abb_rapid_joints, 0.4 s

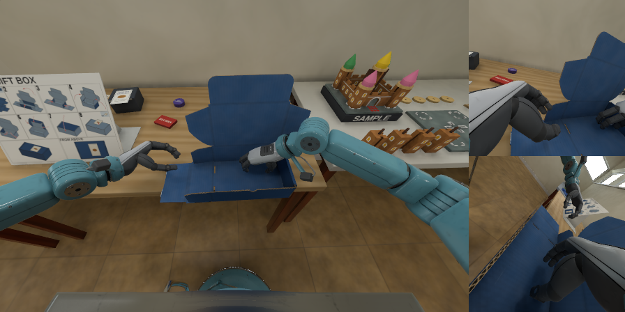R joints 60 39 -62 111 67 -62 -24, 469 -78 843, 17 -1 -98, 14 99 1, 55, tips 15 12 125, 21 82 125, 4 82 125. L joints 27 74 -42 124 60 -14 73, 460 185 906, 7 -85 -53, -100 -7 -1, 32, tips 15 -23 124, 21 -70 125, 4 -72 125. Torso joints 251. Base. Head 0 52. Camera 166 0 1299, 62 0 -78, 0 -100 0
T_ROB_R: MoveAbsJ [60.1,39.4,-62.0,111.3,67.3,-61.7,-24.4], vmax, fine, tool0;
T_ROB_R: g_MoveTo 54.9;
T_ROB_R: Set_thumb [15.1,11.8,124.7];
T_ROB_R: Set_index [21.4,81.6,125.1];
T_ROB_R: Set_middle [4.0,81.8,125.1];
T_ROB_L: MoveAbsJ [27.1,73.9,-42.1,124.5,59.5,-14.4,73.3], vmax, fine, tool0;
T_ROB_L: g_MoveTo 32.4;
T_ROB_L: Set_thumb [15.3,-23.2,124.1];
T_ROB_L: Set_index [20.9,-69.6,125.1];
T_ROB_L: Set_middle [4.0,-71.7,125.0];
Set_torso [251.3];
Set_base [0.0,0.0,0.0];
Set_head [0.1,51.6];

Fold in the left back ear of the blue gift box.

T_ROB_R: MoveAbsJ [57.2,38.7,-63.4,108.5,65.2,-58.5,-26.9], vmax, fine, tool0;
T_ROB_R: g_MoveTo 54.7;
T_ROB_R: Set_thumb [15.0,11.5,124.1];
T_ROB_R: Set_index [21.4,81.7,125.1];
T_ROB_R: Set_middle [4.0,81.9,124.9];
T_ROB_L: MoveAbsJ [27.2,73.7,-42.2,124.4,59.6,-14.5,73.2], vmax, fine, tool0;
T_ROB_L: g_MoveTo 34.1;
T_ROB_L: Set_thumb [15.3,-22.1,124.0];
T_ROB_L: Set_index [20.9,-71.8,125.0];
T_ROB_L: Set_middle [4.0,-72.1,125.5];
Set_base [-0.1,0.1,0.0];
